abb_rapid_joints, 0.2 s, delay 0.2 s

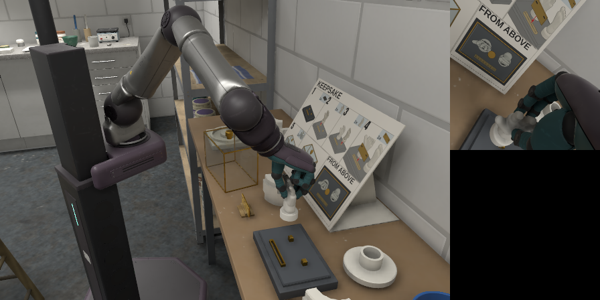R joints 73 45 -38 72 67 69 -93, 122 -596 143, 0 0 -100, 86 -52 0, 10, tips 15 33 124, 24 58 125, 6 58 125, -10 43 56, -22 42 51. Torso joints 650. Base. Camera -407 -959 562, 61 65 -45, 72 -69 -3
MoveAbsJ [72.8,45.4,-37.7,71.9,66.8,69.2,-93.2], vmax, fine, tool0;
g_MoveTo 10.1;
Set_thumb [15.3,32.9,123.9];
Set_index [23.8,58.4,124.7];
Set_middle [6.1,57.7,125.3];
Set_ring [-10.4,42.8,55.9];
Set_little [-22.0,42.1,50.7];
Set_torso [650.1];
Set_base [0.0,0.0,0.0];

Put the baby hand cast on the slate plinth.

MoveAbsJ [77.0,50.8,-35.8,66.4,68.5,69.6,-94.7], vmax, fine, tool0;
g_MoveTo 0.0;
Set_thumb [17.4,53.7,116.3];
Set_index [22.4,50.5,121.9];
Set_middle [5.2,46.8,119.8];
Set_ring [-10.2,42.6,56.0];
Set_little [-21.6,42.1,50.7];
